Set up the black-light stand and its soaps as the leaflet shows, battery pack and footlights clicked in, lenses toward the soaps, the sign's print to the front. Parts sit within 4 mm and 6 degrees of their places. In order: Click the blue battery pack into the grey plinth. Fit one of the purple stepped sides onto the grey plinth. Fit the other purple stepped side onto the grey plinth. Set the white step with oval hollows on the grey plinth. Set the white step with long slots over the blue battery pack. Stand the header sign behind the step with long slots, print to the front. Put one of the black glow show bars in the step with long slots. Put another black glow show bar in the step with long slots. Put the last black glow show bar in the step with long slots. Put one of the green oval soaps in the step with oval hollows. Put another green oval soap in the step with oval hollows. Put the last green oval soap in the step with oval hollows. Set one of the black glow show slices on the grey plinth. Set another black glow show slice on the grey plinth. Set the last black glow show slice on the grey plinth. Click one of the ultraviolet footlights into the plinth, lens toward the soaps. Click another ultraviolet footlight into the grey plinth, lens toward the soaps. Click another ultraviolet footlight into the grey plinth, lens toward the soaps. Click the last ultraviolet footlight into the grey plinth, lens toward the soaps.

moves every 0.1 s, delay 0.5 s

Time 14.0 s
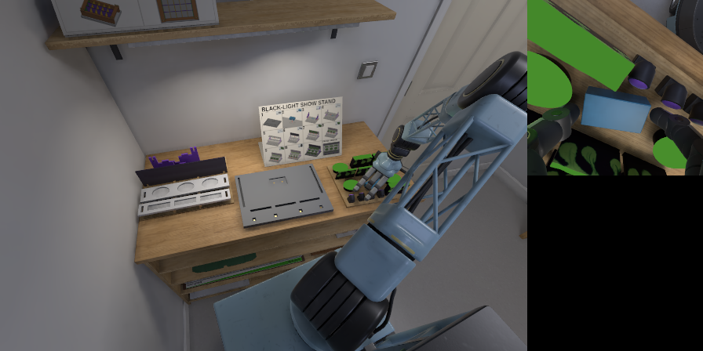C550 R627721421493600503424497435088t500443676i530623659m500554678r470623659e609564347

Rt500500499m500499500
Rt500514498i500501499m500478497r500501499
Rt500529495i500497502m500457489r500497502
Rt500540490i500494505m500443479r500494505
Rt500536492i500492506m500450483r500492506
Rt500533493i500494504m500453485r500494504
Rt500529494i500496503m500458488r500496503
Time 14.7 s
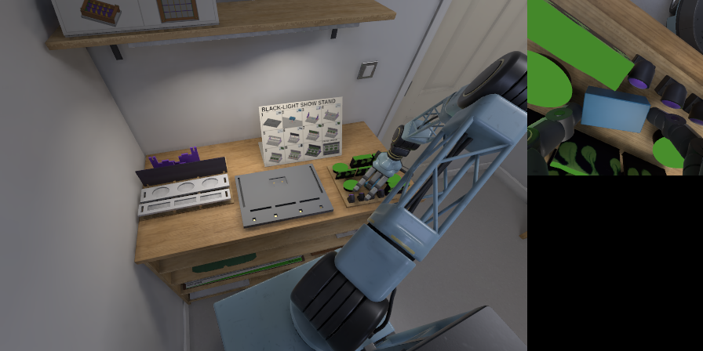C550 R627721421493600503424497435079t500447676i530622660m500550678r470622659e609564347

R499497500t500526496i500499501m500462491r500499501
R499484500t500524496m500465492
R494472499t500523497m500467493
R475472494t500522497
R455480489m500468493
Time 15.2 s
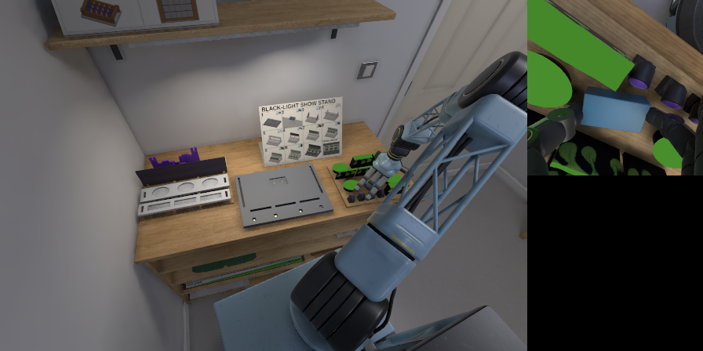C550 R627721421493600503424497435074t500450676i530608670m500547678r470608670e609564347

R441489486500502500500
R437496485500505500500
R436499486500507501500e462480510
R435500489499507501500e461483512
R434500493499506500500e460486514
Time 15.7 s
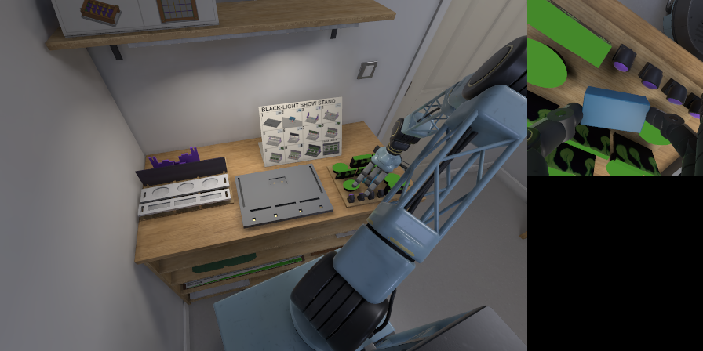C550 R619712419493600504424497435075t500449676i530608670m500547678r470608670e605557344

R433500497499506500500e458489516
R433501503500506501500e457492517
R434501507500506501500
R435501510499506500500
R435501514499505500500
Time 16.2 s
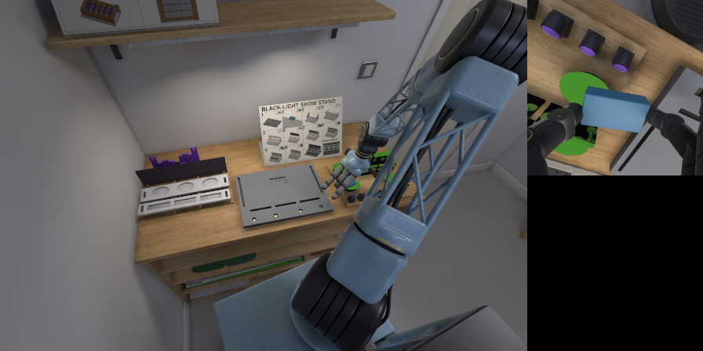C550 R585710413494600505418497443075t500449676i530608670m500547678r470608670e586544348

R435501517500505501500
R437501518500506501500
R441502517500506500500
R447505515500505500500
R463511509
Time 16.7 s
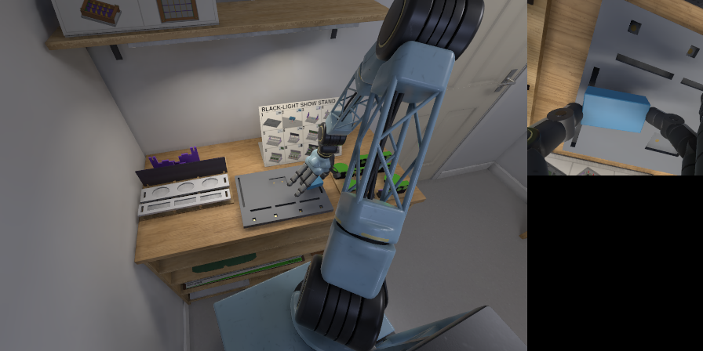C550 R548711417494600505412497453075t500449676i530608670m500547678r470608670e561540357

R482515505
R494511502
R499504501
hold
hold
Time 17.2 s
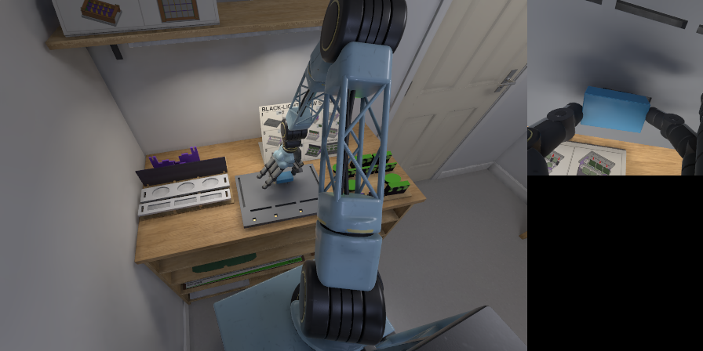C550 R517713426494600505407496462075t500449676i530608670m500547678r470608670e538543366

hold
hold
R499501502499501500500
R498504504497502500500
R498505504
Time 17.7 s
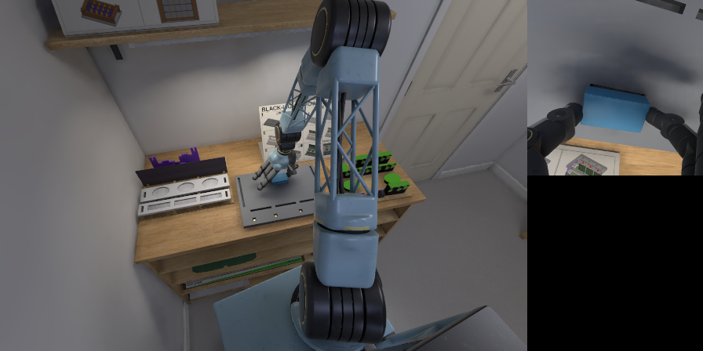C550 R514717427494600506408496462075t500449676i530608670m500547678r470608670e534547370

R499504503
R500501502
R499500501
hold
hold
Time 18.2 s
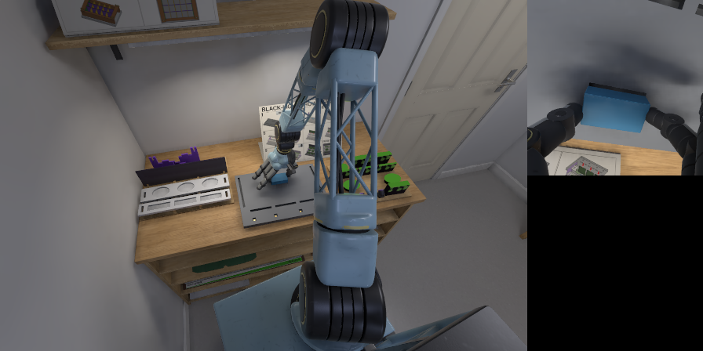C550 R514718428494600503407495464075t500449676i530608670m500547678r470608670e534548371

hold
R500502499
R499503499
R499505499
R499507499
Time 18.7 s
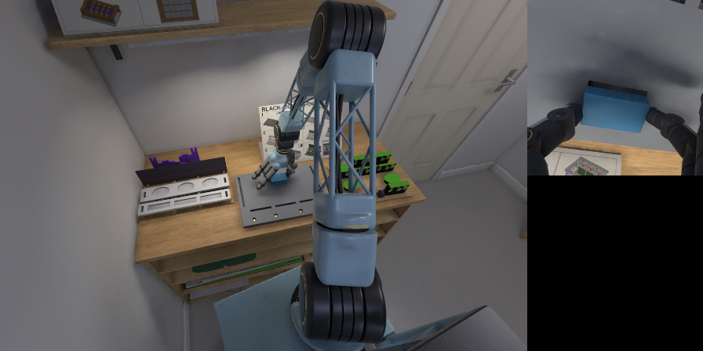C550 R513719429494600503407495464075t500449676i530608670m500547678r470608670e534549372

R499508499
R499510500
R499511501499500501500
R499511501
R499513501
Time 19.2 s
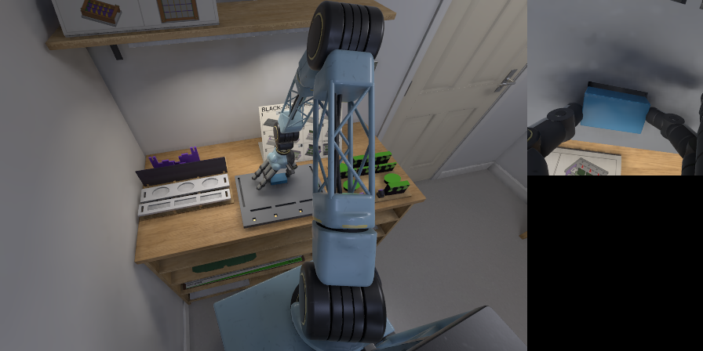C550 R513719429494600504407496464075t500450675i530608670m500547678r470608670e533549372

R499515501t500520497i500499500m500469494r500499500
R499517501
R500501501500500500500
R499500501499500501500t500519498i500495503m500469495r500495503
Ri500493504r500493504
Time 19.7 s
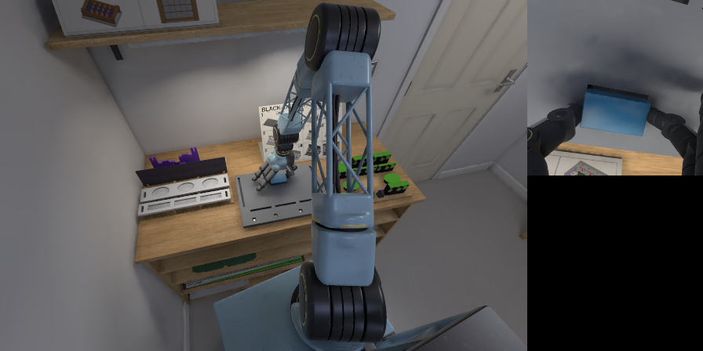C550 R513721429495600504407497464075t500450675i530608670m500548677r470608670e532550373

hold
hold
hold
Rt500520498i500498501m500468494r500498501
R499500500499499501500
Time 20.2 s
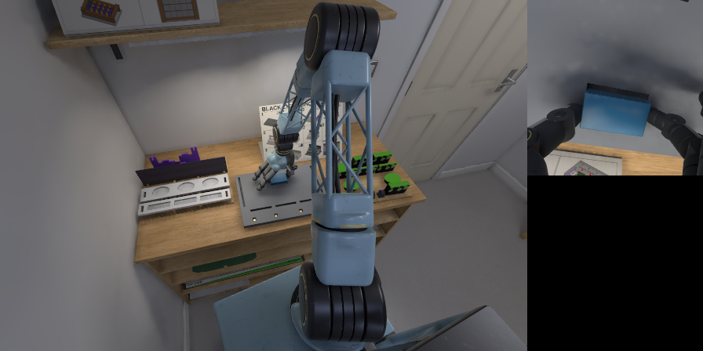C550 R514720428495600504406497465075t500450675i530605672m500548677r470605672e532550372

R499499500
R500499500
Rt500522497i500498500r500498500
hold
Ri500498501m500468494r500498501
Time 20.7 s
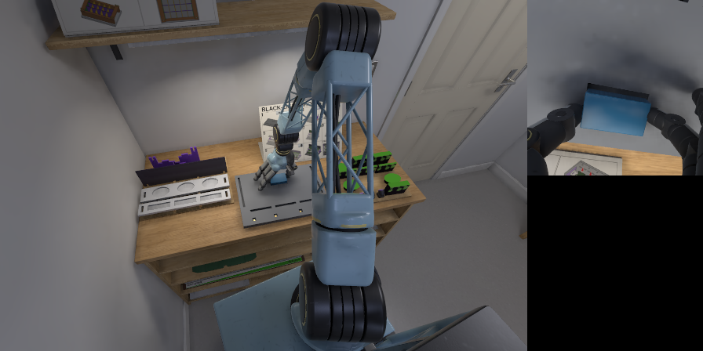C550 R513720428495600504407497464075t500450675i530600675m500548677r470600675e532550373

Ri500498501r500498501
R499499501495501499500
R499499502490501498500
R499500503488500498500
R500500502489500498500
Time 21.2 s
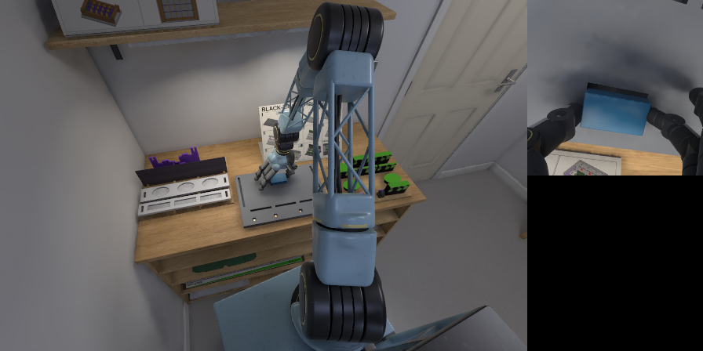C550 R513720428494600503407496464075t500450675i530597675m500548678r470597675e533550372

R500500501493500498500m500467493
Rt500528495m500458489
Rt500538490m500444480
Rt500540489m500442478
Rt500541488m500441477
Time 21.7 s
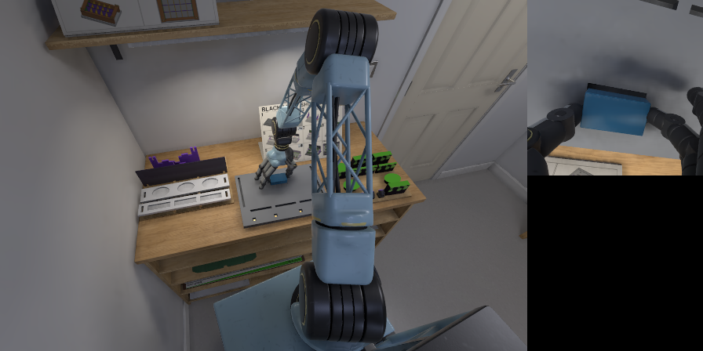C550 R513720429497599490406493465075t500450675i530595676m500548678r470595676e533553375

R500502500
R501504500
R501505500
R500507500
R500509500
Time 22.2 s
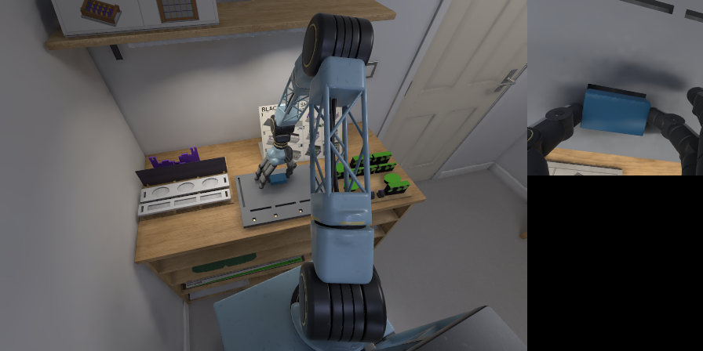C550 R513720429498599486406493466074t500451676i530595676m500548678r470595676e532555377

R500511500
R500513500
R500515500
R500517500
R499519500
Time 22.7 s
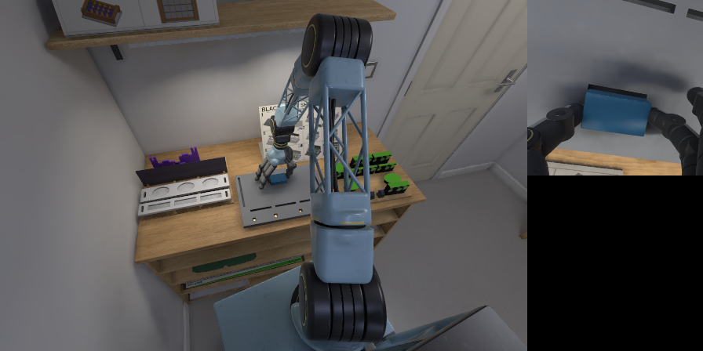C550 R513720429499599486406494466073t500452675i530595676m500548677r470595676e532556377

R499501501499500501500t500536491i500499500m500441479r500499500
hold
R501502501498501502500
Rm500443480
R500503499
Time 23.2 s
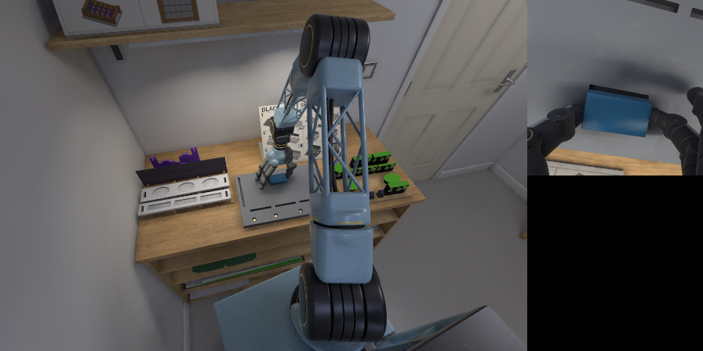C550 R514720430500599488406496465073t500453675i530595676m500550677r470595676e530556378

hold
R500502499498500501500t500539489m500441478
R500500499
R500499499
hold
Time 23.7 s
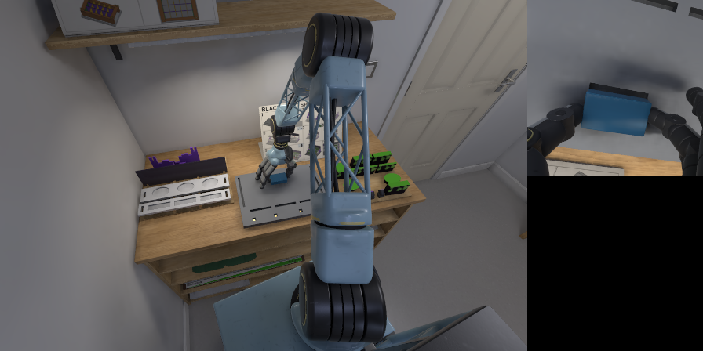C550 R513720429499599487406494465074t500452675i530594676m500548677r470594676e532555377

hold
R500500500
hold
R500501500
R500502500
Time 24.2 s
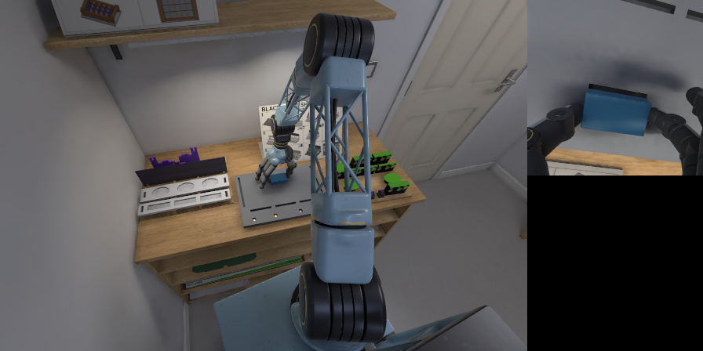C550 R514719429498599485406493465074t500451675i530594676m500548677r470594676e532555377

R500504499
R500506499
R500508500
R500510500
R500512500
R500514500t500537490m500442479
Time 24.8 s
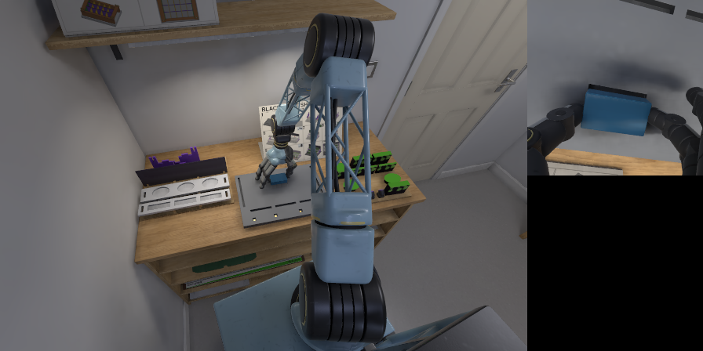C550 R513720429498599485406493465074t500452675i530594676m500548677r470594676e533556377

R500516500t500533492m500446483
R499518500t500531493m500449485
R499520500t500529494m500451486
R499522500t500527495m500453488
R499524500
